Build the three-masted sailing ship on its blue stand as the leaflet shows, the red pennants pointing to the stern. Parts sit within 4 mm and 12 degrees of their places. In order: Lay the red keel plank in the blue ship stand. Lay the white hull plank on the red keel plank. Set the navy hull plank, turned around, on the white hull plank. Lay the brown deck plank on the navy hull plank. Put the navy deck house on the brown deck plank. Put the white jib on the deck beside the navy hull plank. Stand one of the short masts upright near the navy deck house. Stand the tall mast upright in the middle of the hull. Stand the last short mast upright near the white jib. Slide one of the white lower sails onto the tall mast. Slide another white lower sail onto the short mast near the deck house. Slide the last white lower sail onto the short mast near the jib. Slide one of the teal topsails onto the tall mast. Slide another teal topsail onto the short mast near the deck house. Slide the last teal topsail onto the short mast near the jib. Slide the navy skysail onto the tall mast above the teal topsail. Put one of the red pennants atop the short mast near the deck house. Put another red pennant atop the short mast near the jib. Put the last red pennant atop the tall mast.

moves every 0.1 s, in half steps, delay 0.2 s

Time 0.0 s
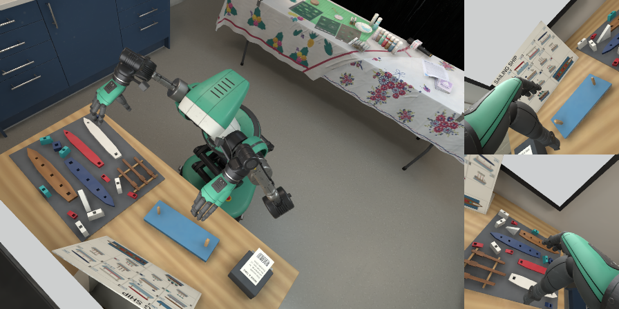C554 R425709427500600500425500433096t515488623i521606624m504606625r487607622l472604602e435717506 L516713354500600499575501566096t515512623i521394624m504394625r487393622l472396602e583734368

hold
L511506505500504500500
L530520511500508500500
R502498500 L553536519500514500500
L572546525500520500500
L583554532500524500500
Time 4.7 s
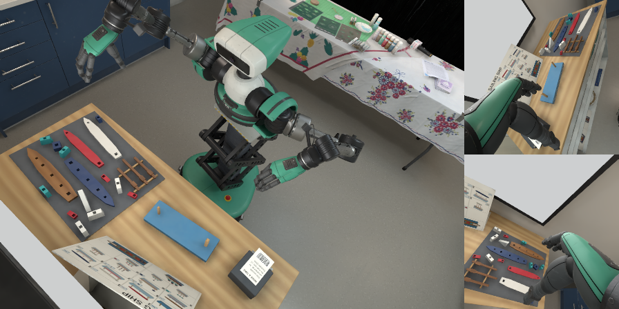C554 R425657427500600499425499433096t515488623i521606624m504606625r487607622l472604602e451660511 L569699373499600499598501521096t515512623i521394624m504394625r487393622l472396602e649697417

R497484497500500500500e503474503 L497480497500500498500e508454508
R496494499e502488500 Le507472506
hold
R498496500500500500500
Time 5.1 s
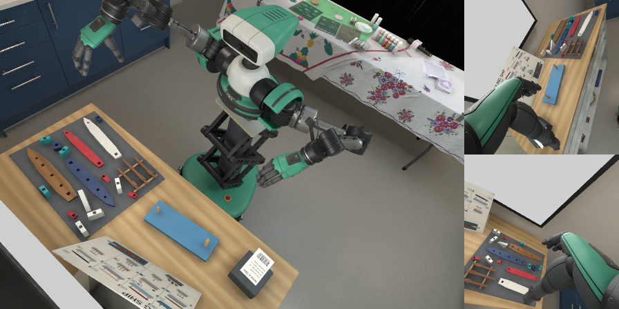C554 R425652427500600499425499433096t515488623i521606624m504606625r487607622l472604602e452654511 L569694373500600500598500521096t515512623i521394624m504394625r487393622l472396602e650688418

hold
hold
hold
B501501505
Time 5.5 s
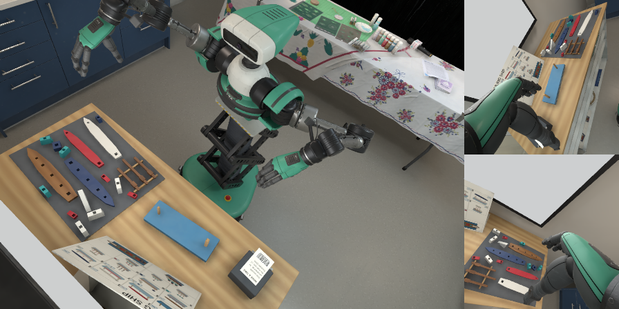C554 R424653427500600500425500433096t515488623i521606624m504606625r487607622l472604602e452655511 L568694372500600500598500521096t515512623i521394624m504394625r487393622l472396602e650687419

B505503516
B509506531
R501500494 B513509545
B516512557
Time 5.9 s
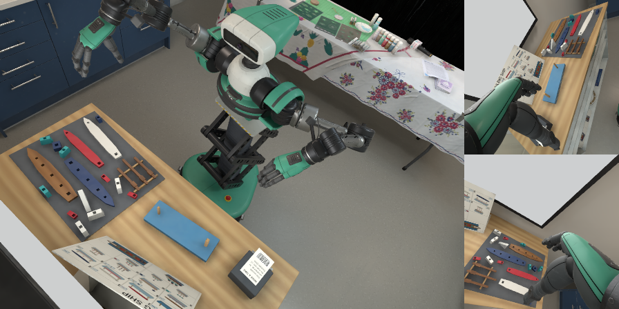C554 R426653423500600499427500431096t515488623i521606624m504606625r487607622l472604602e451654505 L572693372500600499597500524096t515512623i521394624m504394625r487393622l472396602e653687421

B519514566
B520515573
B521516577
B521517579
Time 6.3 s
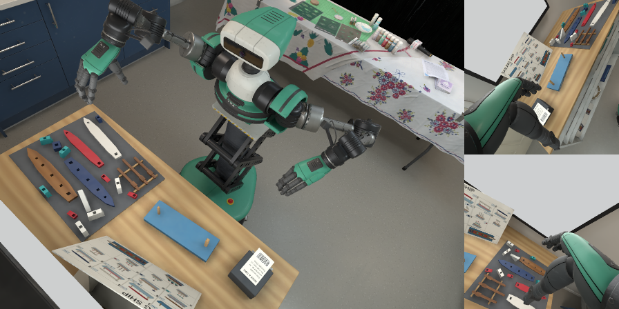C554 R439653393500600500440500420096t515488623i521606624m504606625r487607622l472604602e450655477 L591694368500600500592500540096t515512623i521394624m504394625r487393622l472396602e664687431

B521517578
B520515573
B518513566
B516511556
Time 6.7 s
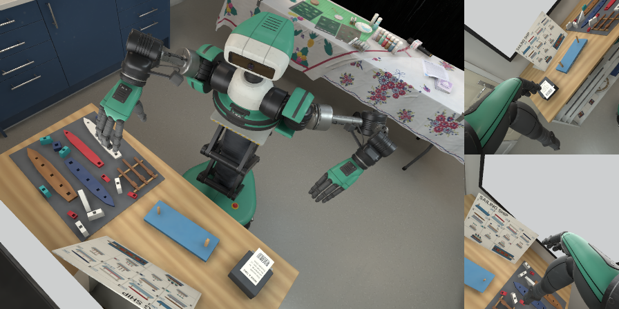C554 R464653359500600500459500409096t515488623i521606624m504606625r487607622l472604602e456654444 L618694368500600500581500559096t515512623i521394624m504394625r487393622l472396602e674687445

B513509544
B509506531
B504503517
hold
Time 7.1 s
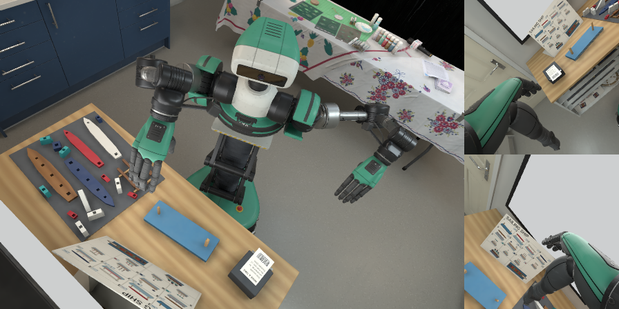C554 R485653339500600500473500404096t515488623i521606624m504606625r487607622l472604602e463654424 L635694371500600500571500570096t515512623i521394624m504394625r487393622l472396602e679687455

hold
hold
hold
hold
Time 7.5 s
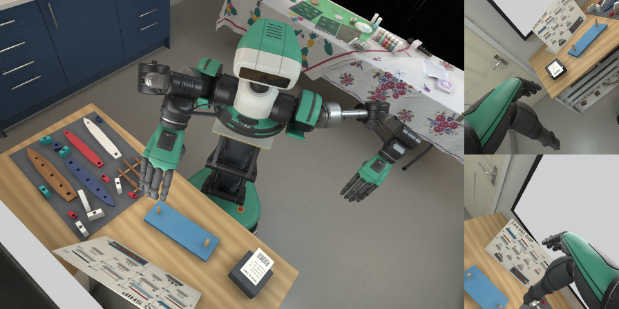C554 R488653337500600500475500403096t515488623i521606624m504606625r487607622l472604602e464654423 L637694372500600500570500572096t515512623i521394624m504394625r487393622l472396602e679687456

hold
hold
hold
hold
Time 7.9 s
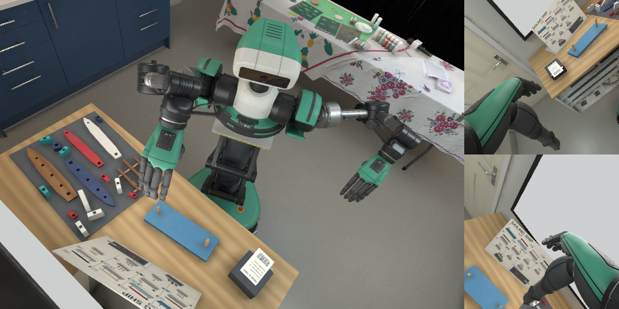C554 R488653337500600500475500403096t515488623i521606624m504606625r487607622l472604602e463654423 L637694372500600500570500572096t515512623i521394624m504394625r487393622l472396602e679687456

B504499502
B509498504
B510498505
hold
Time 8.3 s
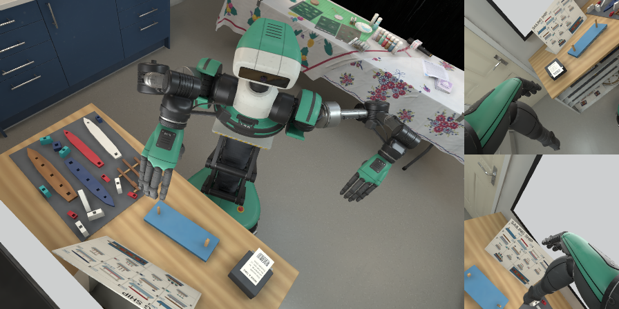C554 R487653337500600500475500403096t515488623i521606624m504606625r487607622l472604602e463654423 L637693372500600500570500572096t515512623i521394624m504394625r487393622l472396602e679687456

hold
hold
hold
hold
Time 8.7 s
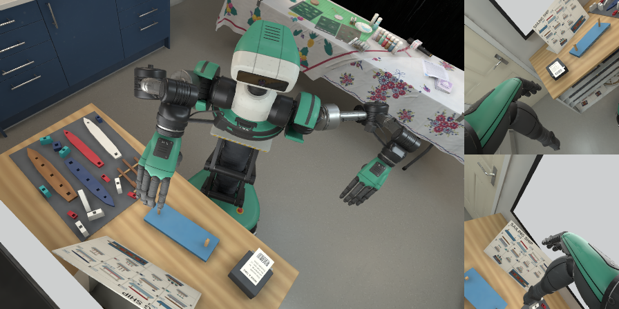C554 R487654333501600500476500403096t515488623i521606624m504606625r487607622l472604602e463655419 L636694369500600500569500572096t515512623i521394624m504394625r487393622l472396602e678687454

hold
hold
hold
hold
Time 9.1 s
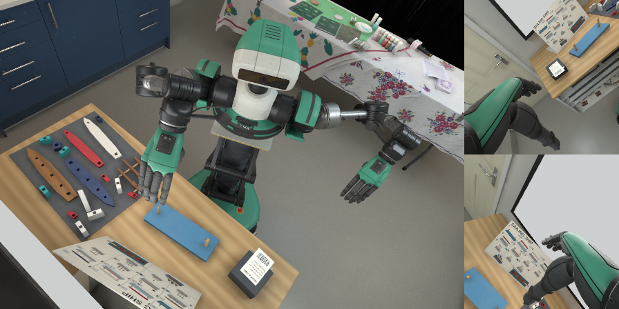C554 R487653334500600500476500403096t515488623i521606624m504606625r487607622l472604602e463654419 L637694370500600500569500572096t515512623i521394624m504394625r487393622l472396602e678687454

Rt500501501i500499501m500498500r500498500l500499501
Rt500507501i500493501m500493500r500493500l500495503
Rt500511501i500488501m500488500r500488500l500492504
Rt500515501i500486501m500488500r500488500l501492504
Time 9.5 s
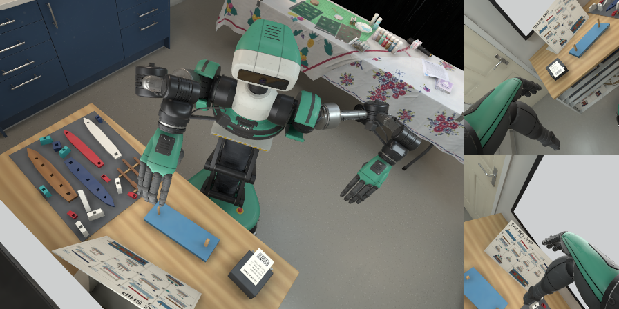C554 R487653334500600500476500403096t515489623i521604625m504605625r488605622l472603603e463654419 L637693371500600500569500572096t515512623i521394624m504394625r487393622l472396602e678687454

Rt500513500i500488500m500488500r500488500l501492504
Rt500512500i500489500m500488500r500488500l500492503
Rt500513500i500490500m500488500r500488500l500491502
Rt500511500i500489500m500488500r500488500l500488501
